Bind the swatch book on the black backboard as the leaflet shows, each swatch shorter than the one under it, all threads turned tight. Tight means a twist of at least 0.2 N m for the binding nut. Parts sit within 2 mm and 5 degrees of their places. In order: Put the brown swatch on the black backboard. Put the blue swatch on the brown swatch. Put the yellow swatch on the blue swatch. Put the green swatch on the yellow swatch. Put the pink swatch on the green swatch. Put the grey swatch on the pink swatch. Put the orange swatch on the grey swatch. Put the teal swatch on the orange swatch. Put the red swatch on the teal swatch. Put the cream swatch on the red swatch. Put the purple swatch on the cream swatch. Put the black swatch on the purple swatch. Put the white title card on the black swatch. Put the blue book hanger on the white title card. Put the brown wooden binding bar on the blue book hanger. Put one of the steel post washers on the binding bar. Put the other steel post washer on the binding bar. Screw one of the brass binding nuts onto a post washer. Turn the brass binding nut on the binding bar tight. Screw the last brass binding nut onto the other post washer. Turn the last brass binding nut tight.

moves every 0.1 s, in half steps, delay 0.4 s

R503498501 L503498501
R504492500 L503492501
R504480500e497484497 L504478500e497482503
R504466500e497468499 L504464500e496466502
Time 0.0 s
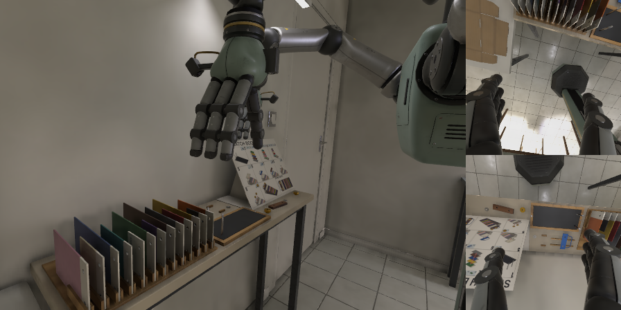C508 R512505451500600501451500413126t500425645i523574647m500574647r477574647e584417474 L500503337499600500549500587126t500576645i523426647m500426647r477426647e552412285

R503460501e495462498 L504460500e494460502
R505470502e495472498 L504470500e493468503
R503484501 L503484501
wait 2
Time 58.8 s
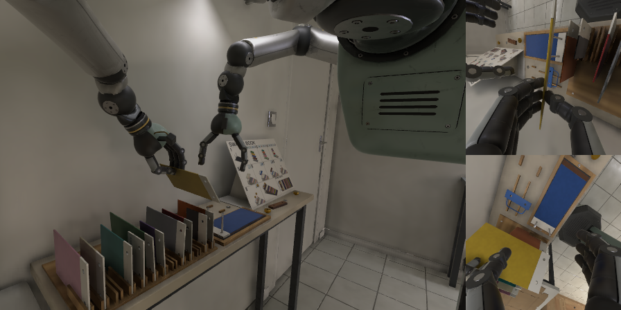C508 R491526421493600497600506495108t500436645i523562647m500562647r477562647e555424458 L456530410542573554455568443000t500509644i523495647m500494646r477494647e444455300

R499498496499464506500 L514510514532500476500
R501498497498464504500 L516512516532500476500
R499498496498464504500 L518512519529500475500
R499500496499464506500 L517510518529500475500
R501502497501464504500 L513508513524500482500
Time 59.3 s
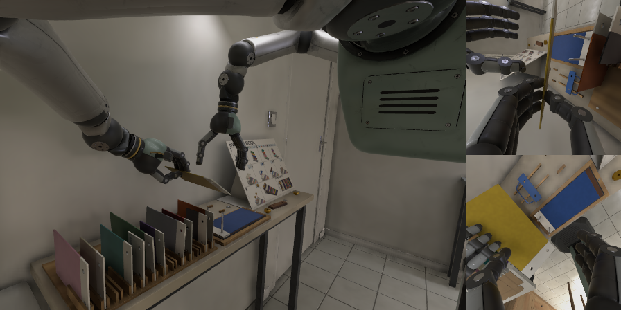C508 R490525420491599494595510530108t500436645i523562647m500562647r477562647e556422458 L459533414555544571473590465000t500509644i523495646m500494646r477494647e445468294

R501504497501466504500 L510506508517498489500
R499506496499466506500 L506500506510498493500
R499508496499466506500
R501506497499472503500
R503502498499482503500
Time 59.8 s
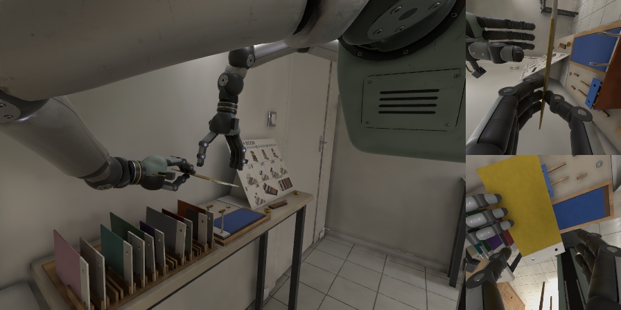C508 R489526419490599490579514560108t500436645i523562647m500562647r477562647e556421458 L463535419561514578492599489000t500509644i523495646m500494646r477494647e449485296

R503500498499492503500 Lt500479489i500513494r500514493
hold
hold
hold
hold
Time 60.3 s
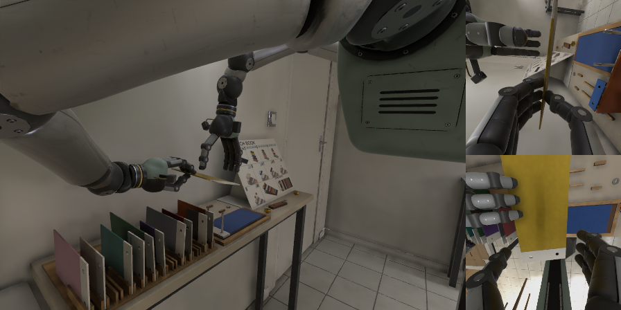C508 R488528418490599487561516577108t500436645i523562647m500562647r477562647e556421458 L463536419561510578494599492000t500509644i523495646m500494646r477494647e450488296

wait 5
L504498499
hold
hold
hold
R502514499496500505500
R501532497491502508500e504526517
R499546496493502507500 L504498502
R497550495494500506500t500503500i500498500m500499500r500499500
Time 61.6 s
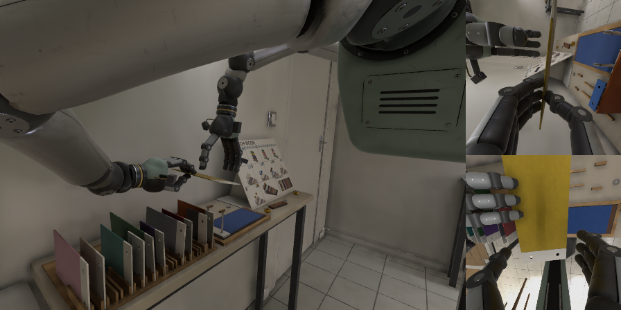C508 R488528418489599487561517577108t500436645i523562647m500562647r477562647e556421458 L463536419561510578494599492000t500509644i523494647m500494646r477494647e450488296

R497540492t500507500i500495500m500495500r500496500
R498526494t500506500
Ri500495500m500495500r500496500
Ri500495500m500495500r500496500
R504498499i500495500m500495500r500496500
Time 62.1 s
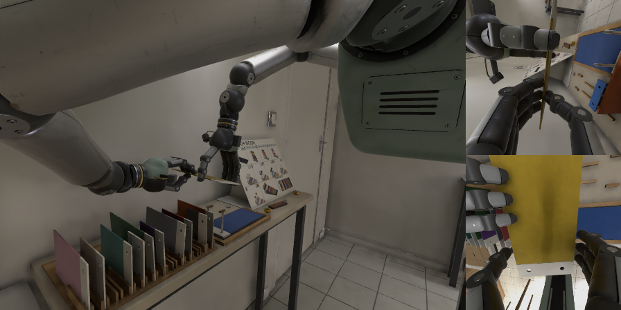C508 R487538417484597482561524576106t500437645i523561647m500562647r477561647e555428461 L463536419561510578494599492000t500509644i523494647m500494646r477494647e450488296

Rt500502500i500495500m500495500r500496500
Rt500503500i500495500m500495500r500495500
Rt500504500i500495500m500495500r500495500
Rt500504500i500495500m500495500r500495500
Rt500499500i500501500m500500501r500495500 Li500514493m500509496r500515493
Ri500501500m500501500r500499500
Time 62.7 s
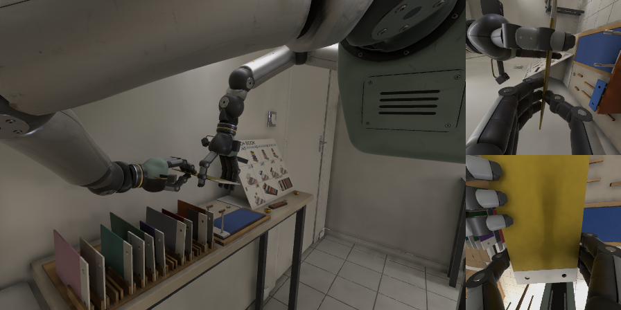C508 R487540416484597482560524576093t500442645i523553647m500553647r477555647e554430461 L463536419561510578494599492000t500509644i523494647m500494646r477494647e450488296

Rt500510501i500495500m500495500r500497500
Rt500521500i500488500m500489500r500493500
Rt500529499i500485500m500485500r500488500
Ri500486500r500487500
Rt500526498i500485500m500485500r500486500
hold
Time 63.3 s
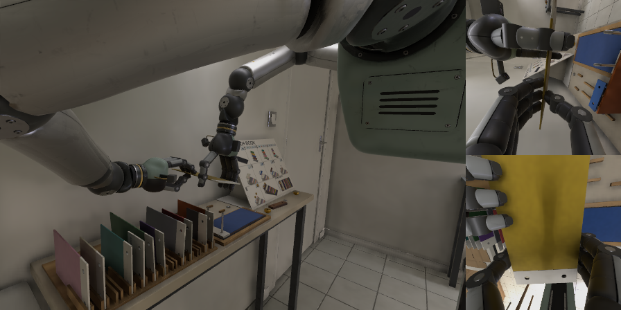C508 R487540416484597482560524576088t500444645i523550646m500550646r477550647e554430461 L463536419561510578494599492000t500509644i523494647m500494646r477494647e450488296

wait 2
Lt500484492i500511495m500507497r500511495
Lt500495497i500504498m500502499r500504498
Lt500501500i500499500m500499500r500499500
hold
Li500499500m500499500r500499500
Lt500501500m500499500r500499500
Lt500503500i500497500m500497500r500497500
Lt500507500i500493500m500494500r500493500
Lt500507500
Lt500504500
Lt500501500
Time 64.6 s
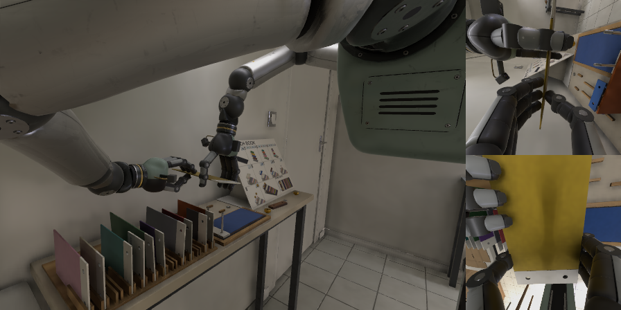C508 R487541416484597482560524576083t500448645i523548646m500548646r477548646e554430461 L463536419561510578494599492002t500511645i523492647m500491646r477491647e450488296

Lm500499500
L502498499t500501500i500498499m500498500r500499499
R507500507500502500500 L497496492m500498500
R511504512500504500500 L489492483498500501500
R514506514502512499500 L482492473493500504500i500499500r500499500
R513508513501520497500 L478494467488500511500
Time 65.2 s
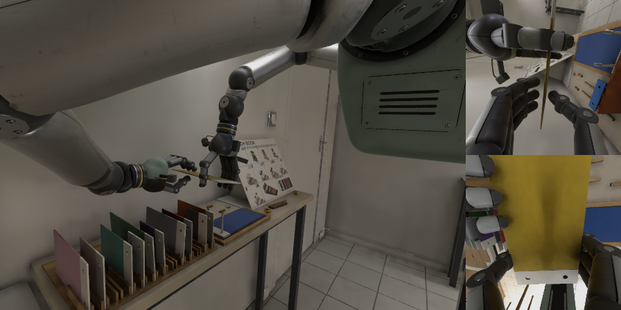C508 R487541416484597482560524576083t500448645i523548646m500548646r477548646e554430461 L463536419561510578494599492014t500517645i523485647m500486646r477485647e450488296

R511508509499530496500 L477500465481500518500
R509508506501534494500 L480504467471502522500
R506508506501536494500 L482506469468502524500e486434500
R506510506500536493500 L480506470469500526500e488436501
R508510504500538493500 L480506470469500526500
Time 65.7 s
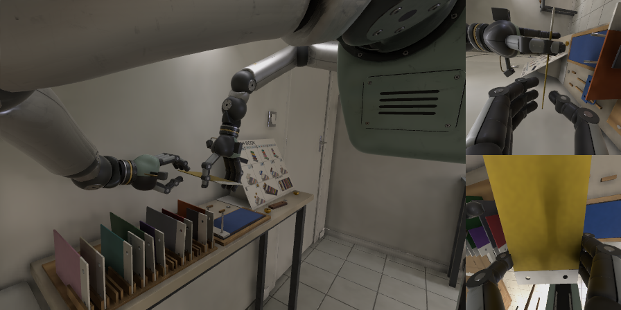C508 R489542419484597484569523568083t500448645i523548646m500548646r477548646e556431463 L458535413560519578488598485016t500518645i523484646m500484646r477484646e449484292

R508508504501538494500 L482506469468502524500
R505508504501536494500 L481504472468502524500
R505510504500536493500 L482506473468500524500
R505510504501536494500e483510490 L481508472469500526500
R508508504503536493500 L483508471469500526500
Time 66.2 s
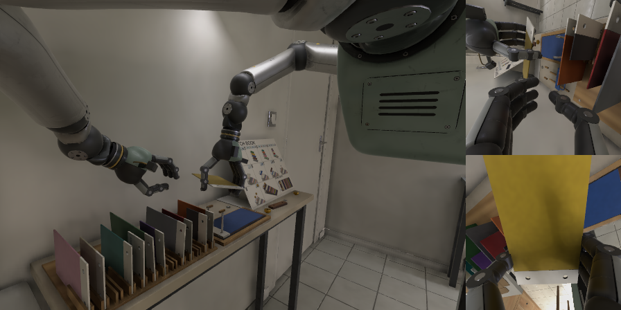C508 R490545421485598490590518540083t500448645i523548646m500548646r477548646e555435463 L452538404552552568468585459016t500518645i523484646m500484646r477484646e446468289

R508508504501536494500 L483510471468500524500
R506508506501536494500 L483512471468500524500
R506508506500536493500 L482510473469502526500
R505510504500536493500 L482512473468502524500e498462547
R505510504501536494500 L482512473468500524500
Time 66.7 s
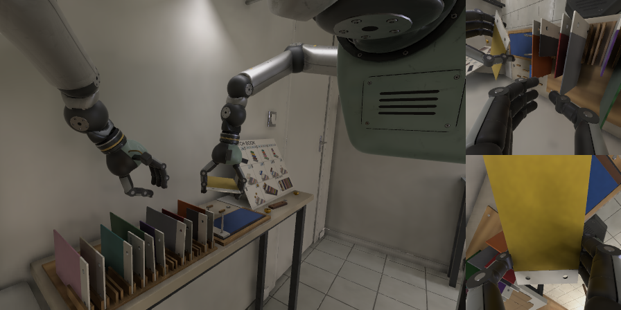C508 R491548422489599495599512507083t500448645i523548646m500548646r477548646e552437462 L446541395537579548451561438016t500518645i523484646m500484646r477484646e445456293

R508508504501536494500 L482512473469500526500
R508508504501536494500 L484512472469500526500
R506508506500538493500 L484512472470500523500
R505510504500536493500 L488510479476500518500
R505512504501534494500 L493508486483500514500
